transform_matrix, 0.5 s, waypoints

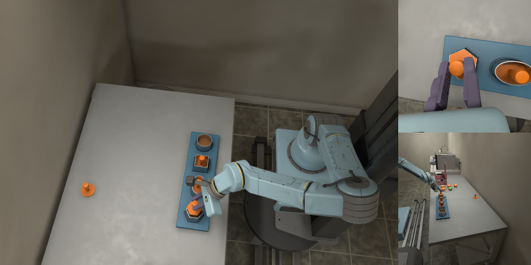R 479 275 109, 60 16 -79, 28 -96 2, 18. Base. Camera 498 733 1276, -1 -52 -85, -99 -8 6
matrix: 0.753 0.275 0.598 0.479 0.227 -0.961 0.156 0.275 0.617 0.019 -0.787 0.109; gripper: 0.018
base: 0.000 0.000 0.000

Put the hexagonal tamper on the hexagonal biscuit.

matrix: 0.753 0.275 0.598 0.476 0.227 -0.961 0.156 0.277 0.617 0.018 -0.787 0.101; gripper: 0.009
